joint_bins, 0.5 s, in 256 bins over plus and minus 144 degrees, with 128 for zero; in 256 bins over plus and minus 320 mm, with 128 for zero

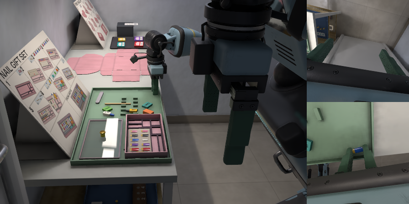R joints 133 89 -90 108 -88 96 14, 426 -511 18, 0 0 -100, 10 -100 0, 24. L joints 27 141 47 99 145 -102 42, 387 261 332, 0 0 -100, 0 100 0, 110. Torso joints 251. Base. Camera 494 582 536, -5 -88 -46, -100 5 2

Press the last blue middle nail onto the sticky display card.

129 126 130 130 130 131 140 55 128 128 128 128 128 128 128 255 128 128 128 128
